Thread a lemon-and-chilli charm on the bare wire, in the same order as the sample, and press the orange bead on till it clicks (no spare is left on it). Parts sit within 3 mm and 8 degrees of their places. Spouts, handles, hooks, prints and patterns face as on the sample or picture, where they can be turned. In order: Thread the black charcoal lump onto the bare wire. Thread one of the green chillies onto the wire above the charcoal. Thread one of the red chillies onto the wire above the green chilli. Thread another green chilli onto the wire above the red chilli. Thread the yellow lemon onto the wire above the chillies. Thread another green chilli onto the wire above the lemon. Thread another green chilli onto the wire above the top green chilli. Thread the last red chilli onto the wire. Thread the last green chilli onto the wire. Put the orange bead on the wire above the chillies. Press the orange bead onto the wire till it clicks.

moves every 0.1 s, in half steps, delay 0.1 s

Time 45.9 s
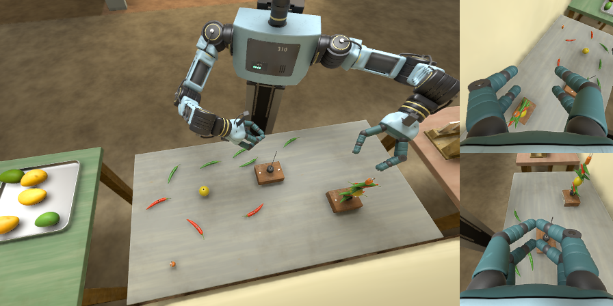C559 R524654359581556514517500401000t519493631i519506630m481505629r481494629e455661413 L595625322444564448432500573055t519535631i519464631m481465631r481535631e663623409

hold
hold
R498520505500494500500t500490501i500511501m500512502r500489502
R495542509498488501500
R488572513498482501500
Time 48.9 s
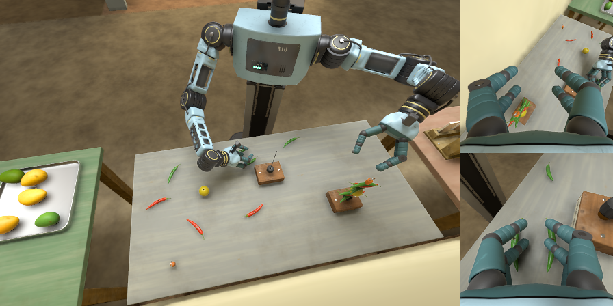C559 R517706371569557545554500416025t519479631i519521632m481521631r481479631e459672420 L595625322444564448432500573055t519535631i519464631m481465631r481535631e663623409

R502500495
R505500496
R505494496
R505490496
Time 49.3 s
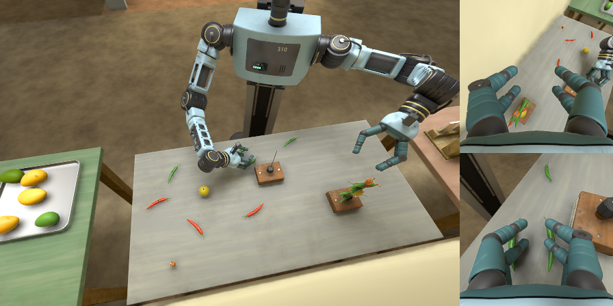C559 R518705370569557545554500416025t519479631i519521632m481521631r481479631e460671419 L595625322444564448432500573055t519535631i519464631m481465631r481535631e663623409

R509490490
R516496485
R518510486
R515522490
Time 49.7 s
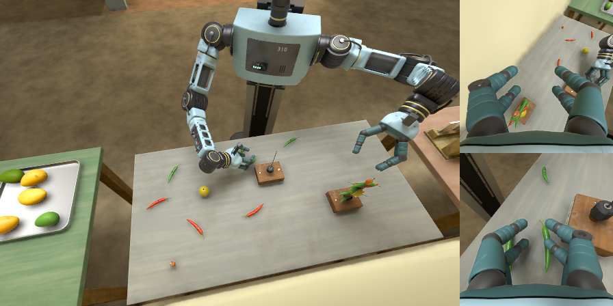C559 R520704368569557545554500416025t519479631i519521632m481521631r481479631e463670417 L595625322444564448432500573055t519535631i519464631m481465631r481535631e663623409

R509526496
R504520499
R501512502
hold
